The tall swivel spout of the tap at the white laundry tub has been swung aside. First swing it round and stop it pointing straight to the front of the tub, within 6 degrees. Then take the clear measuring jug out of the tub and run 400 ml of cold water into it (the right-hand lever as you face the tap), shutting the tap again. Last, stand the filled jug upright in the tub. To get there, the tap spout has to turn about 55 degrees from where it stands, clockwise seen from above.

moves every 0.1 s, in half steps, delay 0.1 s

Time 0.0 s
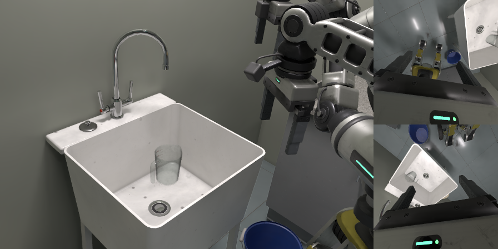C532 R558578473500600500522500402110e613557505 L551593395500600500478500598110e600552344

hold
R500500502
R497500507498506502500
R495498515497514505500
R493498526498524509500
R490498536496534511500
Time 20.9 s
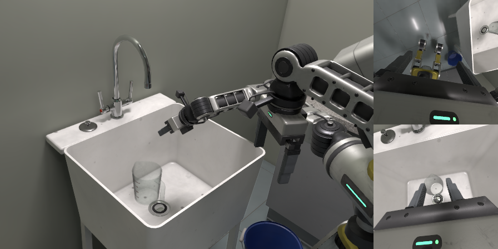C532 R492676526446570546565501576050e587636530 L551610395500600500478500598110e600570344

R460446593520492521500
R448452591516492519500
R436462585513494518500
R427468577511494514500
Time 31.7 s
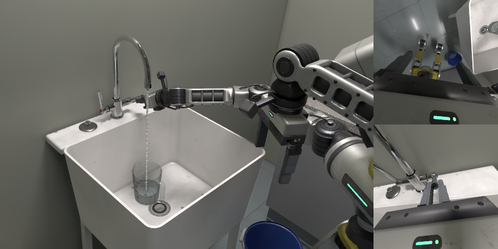C532 R464668562430541559565502576014e573639524 L551610395500600500478500598110e600569344

R473466529504496499500
R466460535505496505500
R461466540507496505500
R457472541507496505500 L498502500
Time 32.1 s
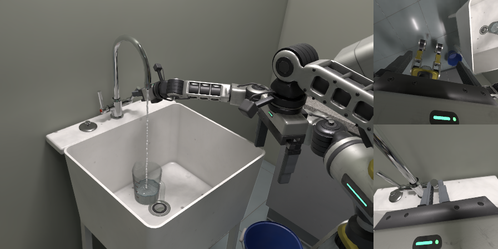C532 R459662566427542554560501580014e570638522 L551610395500600500478500598110e600569344

R458482538507494505500
R462486535509496504500
R473490527511500504500
hold
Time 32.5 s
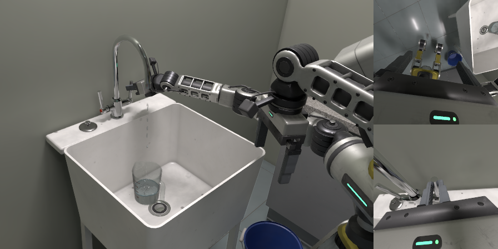C532 R452659572424540551557503582015e560638514 L551610395500600500478500598110e600569344

hold
hold
R498504502500500500500
hold
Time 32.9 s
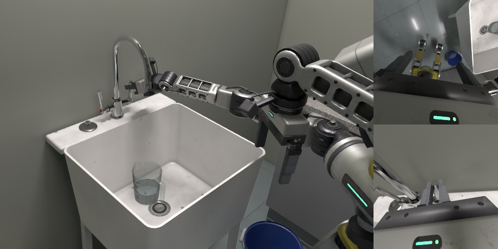C532 R451659573424539552558502582015e557638510 L551610395500600500478500598110e600569344

R498504502
hold
hold
R498502500500500500500
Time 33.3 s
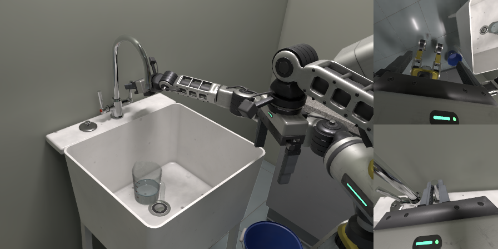C532 R451659573424539552558504582014e557638511 L551610395500600500478500598110e600569344

hold
hold
hold
R500500500500500500500
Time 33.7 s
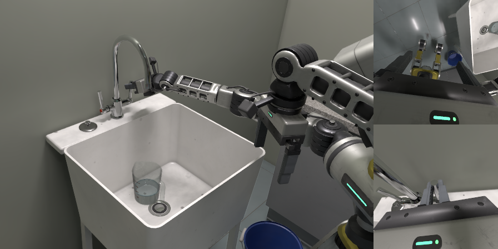C532 R451659573423539551558506582014e558638512 L551610395500600500478500598110e600569344

hold
hold
hold
R500502500504500497540
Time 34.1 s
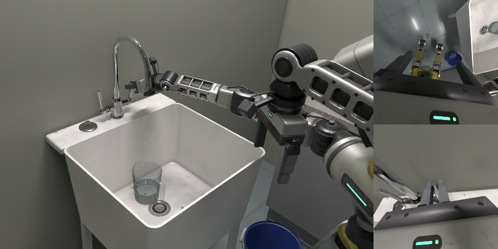C532 R451659573423539550557508581013e558638512 L551610395500600500478500598110e600569344

R500502500504500497540
R500502500504500497540
hold
hold
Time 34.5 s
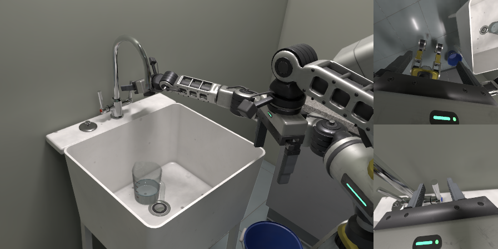C532 R451659573423539551557507582055e558638512 L551610395500600500478500598110e600569344

hold
hold
hold
R514496489498500498500
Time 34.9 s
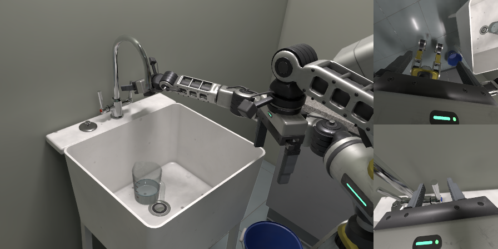C532 R451659573423539551557506582055e558638512 L551610395500600500478500598110e600569344

R533496478497500494500
R553498466495500493500
R561502454495500493500
R569508445495500493500 L500500500
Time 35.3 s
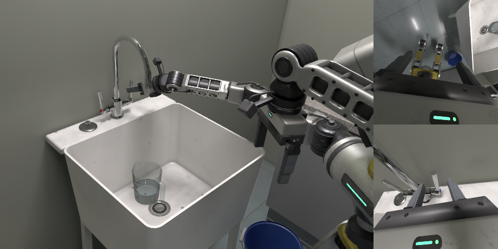C532 R459659567425543550558506581055e568637521 L551610395500600500478500598110e600569344

R576512435492502491500
R579518431492502489500
R578520429492504487500
R572530426489504486500
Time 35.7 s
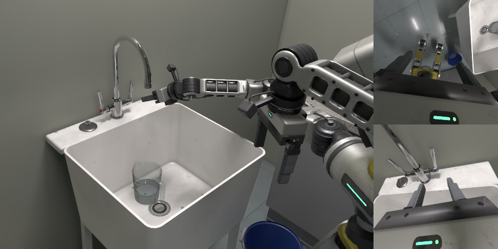C532 R476661553428550549559506580055e585635530 L551610395500600500478500598110e599569344

R565540423487504484500
R554554419482504481500
R542564417479504475500
R528572418477504474500
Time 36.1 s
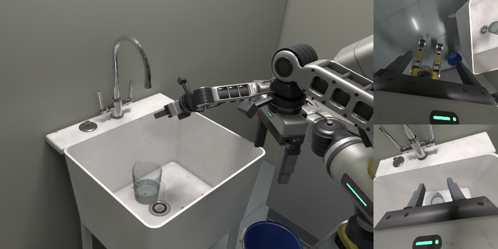C532 R489671537437563546563507578055e593634532 L551610395500600500478500598110e600569344

R518576419477504472500
R512580423476504470500
R508580423475504472500
R507584428475504472500
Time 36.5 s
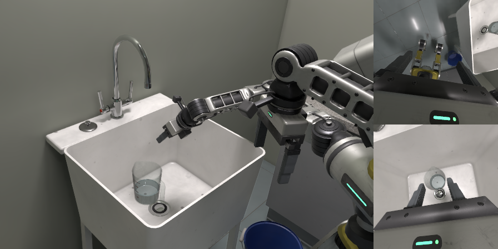C532 R492687519453581535566507575055e585636530 L551610395500600500478500598110e600569344

R504586432477502472500e449512477
R502588443477502476500e453516474
R499584460480502479500e459522475
R500582478485500482500
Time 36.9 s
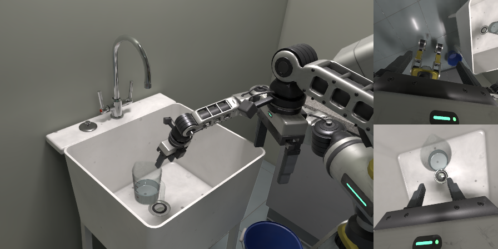C532 R493706506471593520569506572055e575640525 L551610395500600500478500598110e600569344

R494572491488498488500
R493558497490500492500
R496546501493500495500
R498530500497500496500
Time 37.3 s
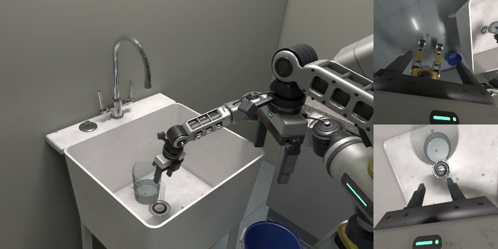C532 R492720504479597512570506571055e569645520 L551610395500600500478500598110e600569343

hold
hold
hold
R500528512501500496500
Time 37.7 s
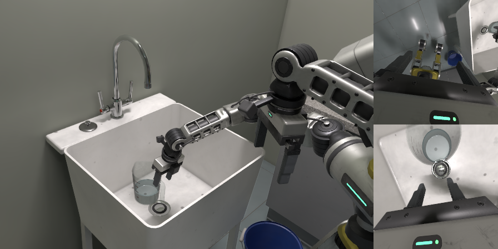C532 R492723504480597511570506571055e568646519 L551610395500600500478500598110e600569343

R502560522500502490500
R504578520498502488500
R500576512496500489500
R499568506494500491500
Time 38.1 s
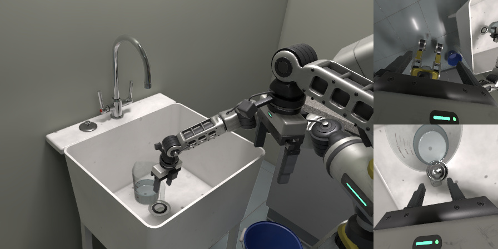C532 R492735508487599511571501571055e565651516 L551610395500600500478500598110e600569344

R500558502495500493500
R500546500495500495500
R500532500495500495500
R498516500
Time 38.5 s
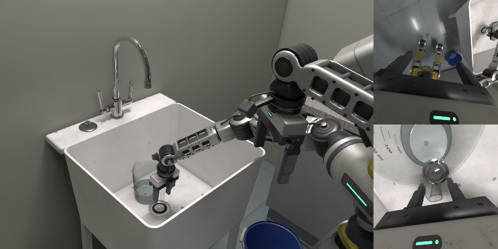C532 R492747508493600506571500571055e560658509 L551610395500600500478500598110e600569343

R500506500
hold
hold
R500500500500500500460
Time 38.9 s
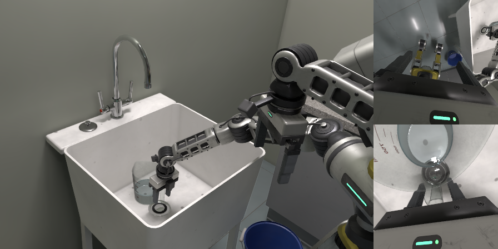C532 R492749508494600506571500571055e559660507 L551610395500600500478500598110e600569343

R500500500500500500460
R500500500500500500460
R500500500500500500479
hold
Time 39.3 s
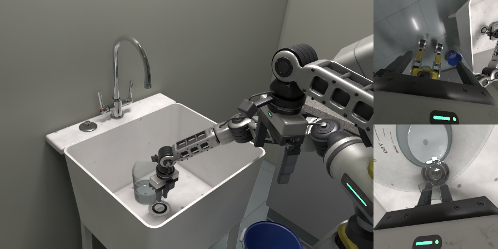C532 R492749508494600506571500571022e559660507 L551610395500600500478500598110e600569343

hold
R500484500
R500466500
R496444503
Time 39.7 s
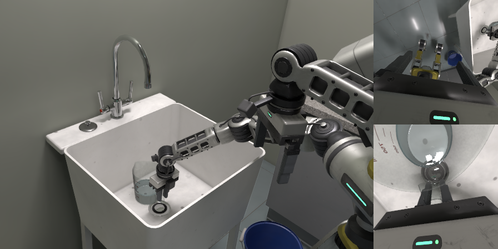C532 R493747508495600505571500571022e559659507 L551610395500600500478500598110e600569344

R503428506
R522432510503504504500
R543446514502506502500
R562466519502508502500
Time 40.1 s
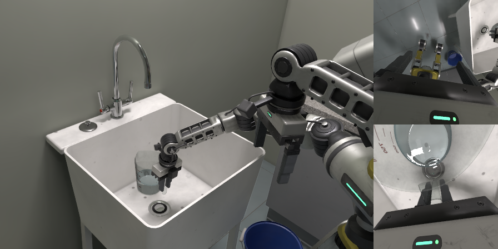C532 R496734509495600505572500569022e564652514 L551610395500600500478500598110e600569344

R569482520502510502500
R573498521502512502500
R571508522500510502500
R562522519500508502500
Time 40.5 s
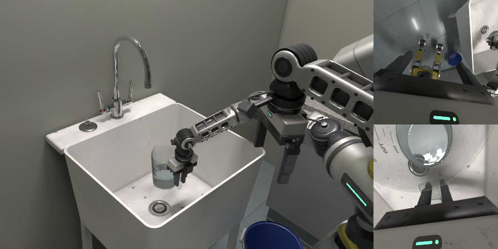C532 R511732513495600506577500564022e576646524 L551610395500600500478500598110e599569344

R550536515502508502500
R530546509
R511546506504502501500
R500542502
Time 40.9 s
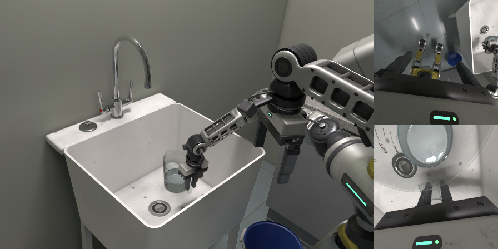C532 R520740516495600505580501560022e581645527 L551610395500600500478500598110e599569344

R498534500
R500524502
R500514502e491502496
hold
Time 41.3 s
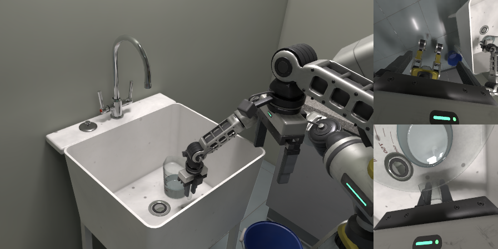C532 R520748516496600506580500560022e579649525 L551610395500600500478500598110e600569344

R498498500
hold
hold
R500500500500500502538
